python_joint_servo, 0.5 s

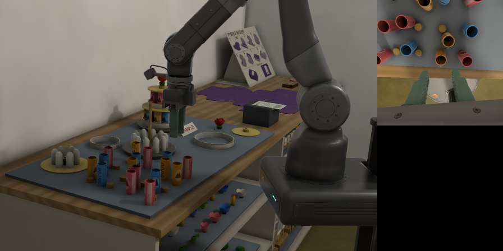R joints 12 28 110 0 42 13, 398 -141 162, 0 0 -100, -43 -90 0, 35. Torso joints 474. Base. Camera 524 1281 595, -11 -95 -28, -99 9 5
arm.servo_j([0.214, 0.487, 1.927, -0.002, 0.728, 0.235])
arm.gripper.move(0.035)
torso.move(0.474)
base.move(0.000, 0.000, 0.000)

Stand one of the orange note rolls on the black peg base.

arm.servo_j([0.217, 0.604, 1.971, 0.005, 0.565, 0.356])
